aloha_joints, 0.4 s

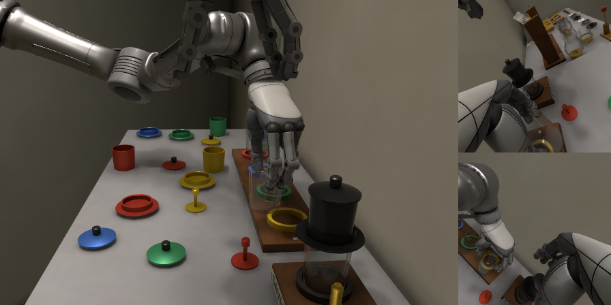R joints 82 55 -54 89 -106 76 -148, 685 -121 296, 0 0 -100, 94 34 0, 104, tips 9 -10 133, 25 112 135, 7 113 135, -11 113 131. L joints 62 22 -38 80 66 -76 -12, 739 -1 117, -2 0 -100, -42 91 0, 48, tips 13 -17 134, 26 -82 135, 7 -82 135, -11 -47 60. Torso joints 678. Camera 704 -569 344, -4 95 -32, 100 5 2
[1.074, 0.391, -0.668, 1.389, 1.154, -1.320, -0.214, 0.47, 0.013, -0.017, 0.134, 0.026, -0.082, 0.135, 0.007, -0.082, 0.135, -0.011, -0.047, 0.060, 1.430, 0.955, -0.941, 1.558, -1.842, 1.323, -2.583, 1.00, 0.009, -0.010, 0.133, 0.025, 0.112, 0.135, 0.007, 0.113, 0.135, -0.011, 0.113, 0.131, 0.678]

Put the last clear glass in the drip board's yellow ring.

[1.106, 0.369, -0.667, 1.217, 1.134, -1.251, -0.268, 0.32, 0.012, -0.031, 0.132, 0.025, -0.074, 0.134, 0.007, -0.076, 0.133, -0.011, -0.047, 0.060, 1.430, 0.956, -0.941, 1.559, -1.842, 1.324, -2.582, 1.00, 0.009, -0.010, 0.133, 0.025, 0.112, 0.135, 0.007, 0.113, 0.135, -0.011, 0.113, 0.131, 0.678]
